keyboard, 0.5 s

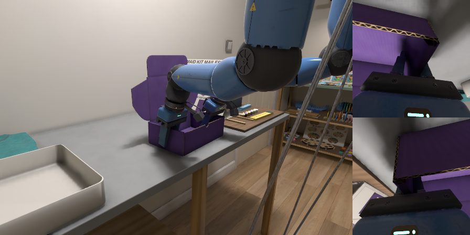R 122 287 862, -31 91 28, -66 0 -75, 13. L -29 282 688, -19 96 18, -66 0 -75, 32. Base. Camera 311, 0 28 96, 100 0 0

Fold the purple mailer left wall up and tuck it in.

R> x13 L> a11 r3 s10 i6 j7 x32
